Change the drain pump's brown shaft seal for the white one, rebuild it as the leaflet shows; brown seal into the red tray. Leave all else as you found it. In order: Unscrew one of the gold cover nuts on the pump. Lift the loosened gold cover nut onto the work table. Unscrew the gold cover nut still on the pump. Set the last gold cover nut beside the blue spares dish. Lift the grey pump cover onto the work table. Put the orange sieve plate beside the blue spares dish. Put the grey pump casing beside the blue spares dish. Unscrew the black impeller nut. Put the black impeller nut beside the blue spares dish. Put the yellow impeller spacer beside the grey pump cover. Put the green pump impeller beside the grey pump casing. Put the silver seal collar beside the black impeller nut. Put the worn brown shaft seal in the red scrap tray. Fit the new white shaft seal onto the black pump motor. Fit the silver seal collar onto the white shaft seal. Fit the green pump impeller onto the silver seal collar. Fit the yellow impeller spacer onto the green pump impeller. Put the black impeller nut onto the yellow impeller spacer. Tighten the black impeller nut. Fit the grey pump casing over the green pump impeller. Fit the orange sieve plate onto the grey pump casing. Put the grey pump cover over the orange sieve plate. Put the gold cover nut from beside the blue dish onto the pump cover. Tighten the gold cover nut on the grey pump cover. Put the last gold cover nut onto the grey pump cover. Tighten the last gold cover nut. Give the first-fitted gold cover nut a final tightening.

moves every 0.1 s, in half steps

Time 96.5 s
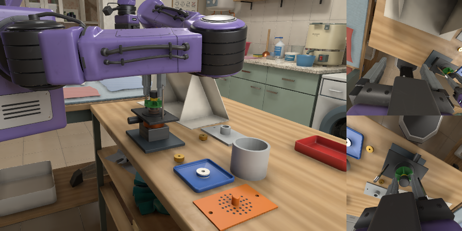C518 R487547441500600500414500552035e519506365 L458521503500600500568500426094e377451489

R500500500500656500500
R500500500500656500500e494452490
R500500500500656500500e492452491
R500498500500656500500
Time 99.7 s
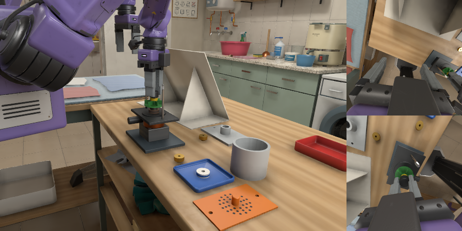C518 R487547441500600500459499409025e498460364 L458521503500600500568500426094e377451489

R500500500500348500500e553562488
R501500502500346500500
R501500502501346502500e548564491
R501500502501344502500
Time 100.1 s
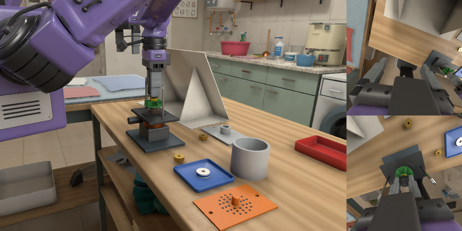C518 R487547441500600500543499410025e506470362 L458521503500600500568500426094e377451489

R501500502501344502500e538560494
R501500502501344502500
R501500502501346502500e529558498
R501500502501346502500
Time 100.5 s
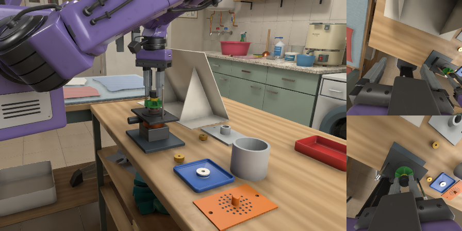C518 R487547441500600500597500476025e512479362 L458521503500600500568500426094e377451489

R501500502501346502500e523556501
R499500503501346502500
R499500503501344502500e520552502
R499500503501344502500e518552503
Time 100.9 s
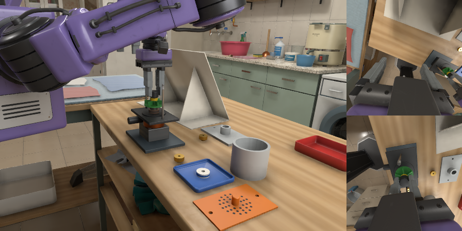C518 R487547441500600500581500559025e515487362 L458521503500600500568500426094e377451489

R499500503500344500500
R499500503500346500500e515552505
R498500501500346500500
R498500501498346501500e511552507
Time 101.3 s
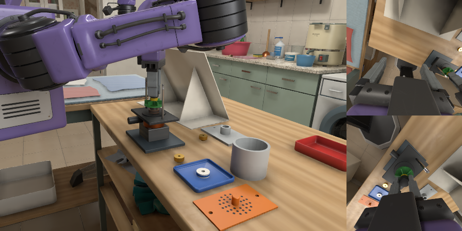C518 R487547441500600500506500600025e518495363 L458521503500600500568500426094e377451489

R498500501498344501500
R498500501498344501500e508550509
R498500501500344500500
R500500500500346500500e505552509
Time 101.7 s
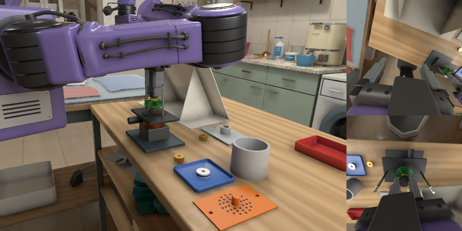C518 R487547441500600500427500568025e519503364 L458521503500600500568500426094e377451489

R500500500500346500500
R500500500500346500500e502554512
R500500500500370500500
R500500500500418500500
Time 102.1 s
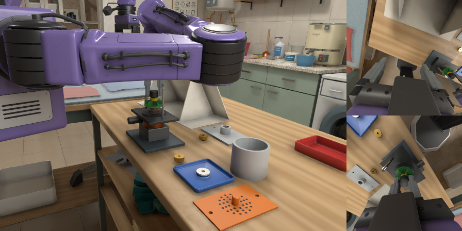C518 R487547441500600500401500489025e519511366 L458521503500600500568500426094e377451489

R500500500500464500511
R500500500500496500500
R500500500500532500500 L502500499
R500500500500582500500e500476496
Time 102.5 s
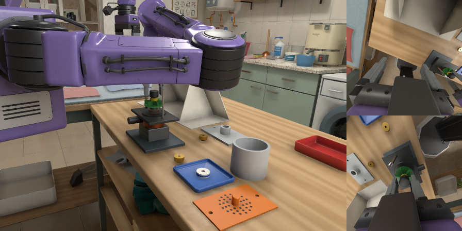C518 R487547441500600500403500478036e519512366 L458521503500600500568500426094e377451489

R500498500500624500500
R500500500500648500500e499454489 L497500499
R500500500500654500500
R500500500500656500500e496450489
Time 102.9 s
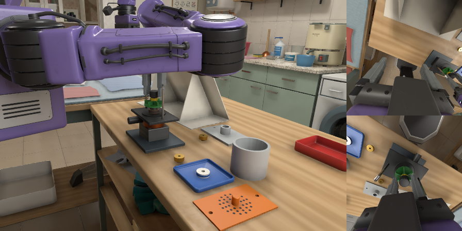C518 R487547441500600500413500550036e519505365 L458521503500600500568500426094e377451489

R500498500500658500500
R500498500500658500500e493456492
R500498500500658500500
R500500500500658500500
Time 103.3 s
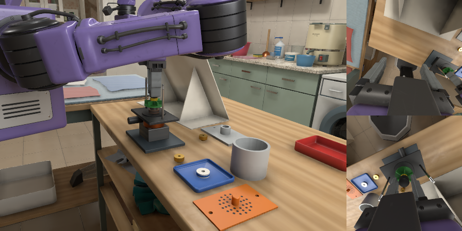C518 R487547441500600500484500599036e518497363 L458521503500600500568500426094e377451489

R500500500500658500500e488452495
R499500498500658500500
R497498499500656500500e486456496
R500498500500656500500
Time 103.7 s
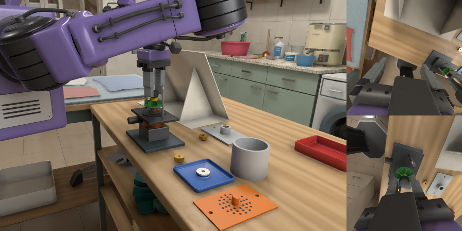C518 R487547441500600500567500574036e516489362 L458521503500600500568500426094e377451489

R500498500500656500500e481452499
R500500500500658500500
R500500500500632500500e483460498 L502498499
R500500500500584500500 L500498500
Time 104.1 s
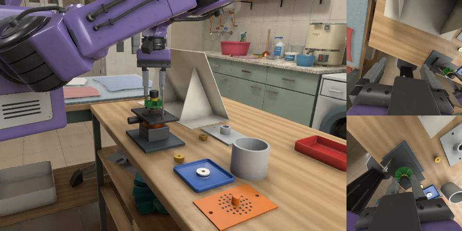C518 R487547441500600500600500496036e513481362 L458521503500600500568500426094e377451489

hold
hold
hold
L500500500
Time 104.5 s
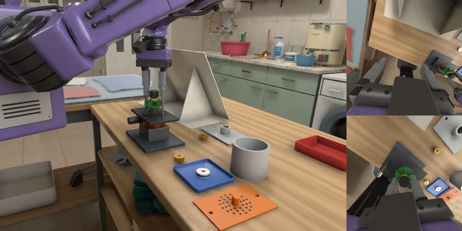C518 R487547441500600500598500480036e512480362 L458521503500600500568500426094e377451489

R500498500500500500464
R500500500500498500500
R500500500500490500500
R500500500500452500500
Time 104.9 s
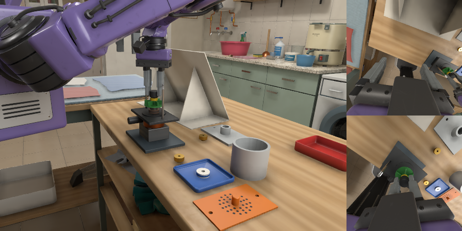C518 R487547441500600500598500482026e512480362 L458521503500600500568500426094e377451489

R500500500500408500500e513530502
R500500500500374500500
R500500500500360500500e520548502
R500498500500358500500 L500500500
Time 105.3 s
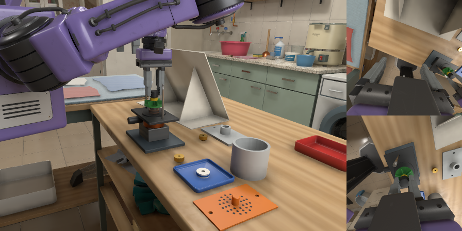C518 R487547441500600500588500548026e514485362 L458521503500600500568500426094e377451489

R500498500500358500500e516548504
R500498500500358500500
R502498499500358500500e514550504 L500500500
R502498499500356500500
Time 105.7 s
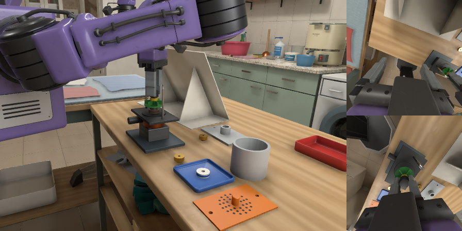C518 R487547441500600500526500597026e517492362 L458521503500600500568500426094e377451489

R503498501500356500500
R503498501500356500500e508544507
R503496501500358500500
R503496501500358500500e506546510
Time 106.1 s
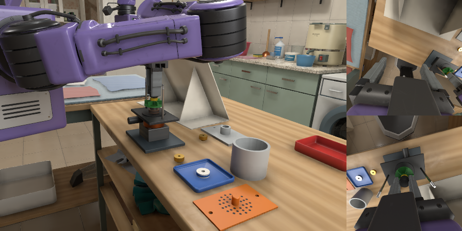C518 R487546441500600500448500585026e518500363 L458521503500600500568500426094e377451489

R503494501500358500500
R501498502500356500500e504544511
R501498502500364500500
R501498502500402500500
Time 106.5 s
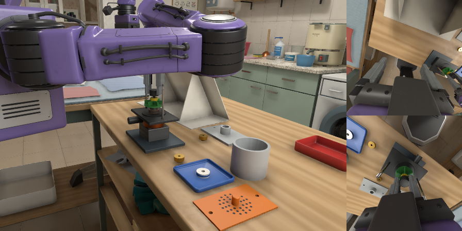C518 R487546441500600500403500522026e519506365 L458521503500600500568500426094e377451489

R501498502502446499500
hold
hold
R501500502500500500500
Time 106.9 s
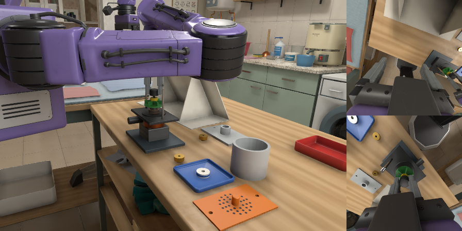C518 R487546441500600500400500507026e519508365 L458521503500600500568500426094e377451489

hold
R500486500e499496503
R502464499e498480504
R513434490e498466492
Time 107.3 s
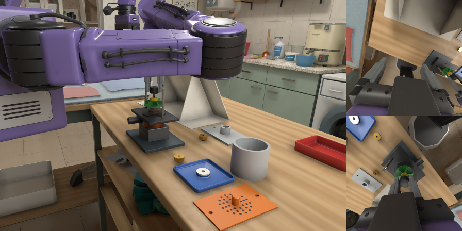C518 R487543441500600500400500507026e519508365 L458521503500600500568500426094e377451489

R534408474
R562414451
R589444426
R607496414
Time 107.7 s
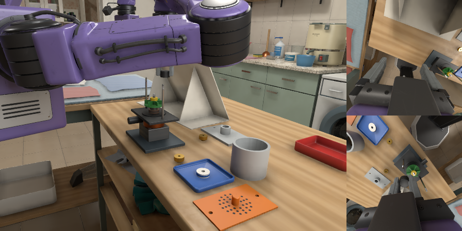C518 R498530433500600501400500507026e519501358 L458521503500600500568500426094e377451489

R611544412
R603584418e486564400
R588612429e481570410 Le498500501
R572632441e477568423
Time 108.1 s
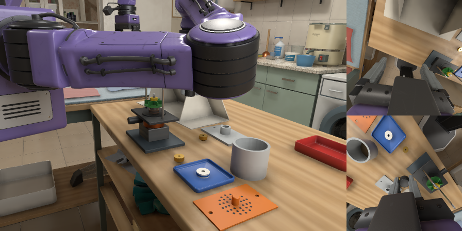C518 R514543420499600500400499508026e517509341 L458521503500600500568500426094e377451489

R556646452e476556433
R540650466e478548450
R528650477e482544464
R515634487e487538482 L500500500
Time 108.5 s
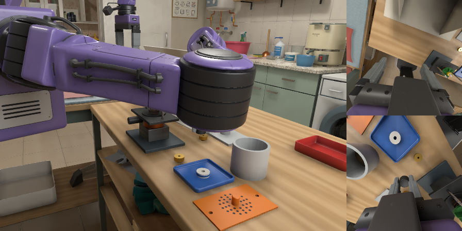C518 R521568414500600499400500508026e513518332 L458521503500600500568500426094e377451489

R508608493e490532487
R501578497
R500554500
R498532501
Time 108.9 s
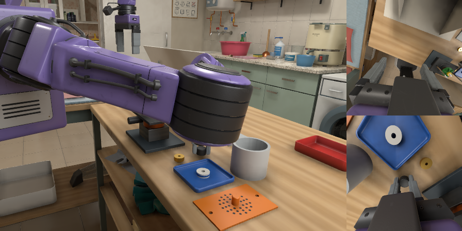C518 R522581414500600500400500507026e512522330 L458521503500600500568500426094e377451489

R498516501
R498506501 L498500501
hold
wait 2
R500500500500500500514
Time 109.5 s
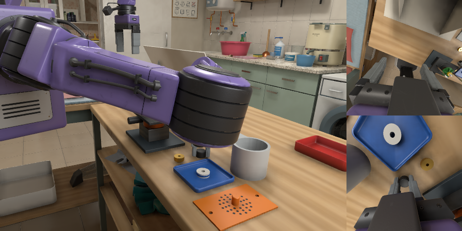C518 R522582414500600500400500508026e512523331 L458521503500600500568500426094e377451489

hold
hold
hold
R500496500
R500474500
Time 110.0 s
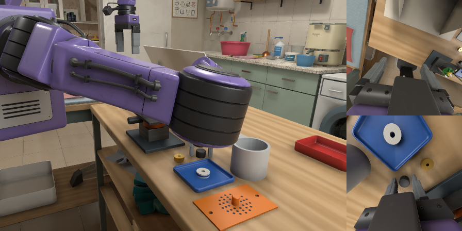C518 R522582414500600500400500508040e512523331 L458521503500600500568500426094e377451489

R498444501
R496404505
R489372509
R478352517500502500500
